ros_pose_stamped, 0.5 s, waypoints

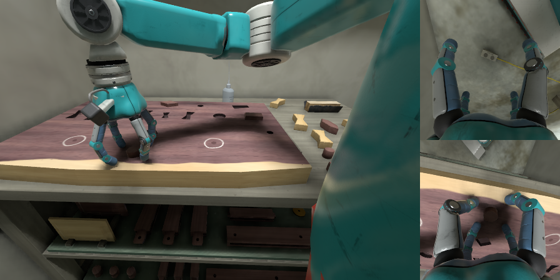R 427 -202 854, -2 -1 -100, 100 3 -2, 64, tips 0 -34 123, 41 0 123, 0 43 123, -35 0 123. L 45 375 378, 0 0 -100, 0 -100 0, 126, tips 0 73 123, 73 0 123, 0 -73 123, -73 0 123. Base. Head -52 30. Camera 132 -71 1040, 53 -68 -50, -79 -61 0
right_pose: {position: {x: 0.4268, y: -0.2022, z: 0.8537}, orientation: {x: -0.696, y: -0.718, z: 0.012, w: 0.002}}
right_gripper: {position: 0.0635}
right_thumb: {thumb_x: 0.0000, thumb_y: -0.0342, thumb_z: 0.1234}
right_index: {index_x: 0.0412, index_y: 0.0000, index_z: 0.1230}
right_middle: {middle_x: 0.0000, middle_y: 0.0427, middle_z: 0.1228}
right_ring: {ring_x: -0.0346, ring_y: 0.0000, ring_z: 0.1231}
left_pose: {position: {x: 0.0445, y: 0.3748, z: 0.3783}, orientation: {x: 1.000, y: -0.001, z: 0.000, w: 0.000}}
left_gripper: {position: 0.1261}
left_thumb: {thumb_x: 0.0000, thumb_y: 0.0727, thumb_z: 0.1231}
left_index: {index_x: 0.0728, index_y: 0.0000, index_z: 0.1231}
left_middle: {middle_x: 0.0000, middle_y: -0.0728, middle_z: 0.1231}
left_ring: {ring_x: -0.0728, ring_y: 0.0000, ring_z: 0.1231}
base: {forward: 0.0000, left: 0.0000, turn_left: 0.000}
head: {pan: -0.909, tilt: 0.527}

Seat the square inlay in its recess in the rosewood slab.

right_pose: {position: {x: 0.4275, y: -0.2017, z: 0.8795}, orientation: {x: -0.696, y: -0.718, z: 0.013, w: 0.002}}
right_gripper: {position: 0.0548}
right_thumb: {thumb_x: 0.0000, thumb_y: -0.0331, thumb_z: 0.1234}
right_index: {index_x: 0.0347, index_y: 0.0000, index_z: 0.1230}
right_middle: {middle_x: 0.0000, middle_y: 0.0348, middle_z: 0.1229}
right_ring: {ring_x: -0.0331, ring_y: 0.0000, ring_z: 0.1230}
left_pose: {position: {x: 0.0445, y: 0.3748, z: 0.3784}, orientation: {x: 1.000, y: -0.001, z: 0.000, w: 0.000}}
base: {forward: 0.0000, left: -0.0001, turn_left: 0.000}
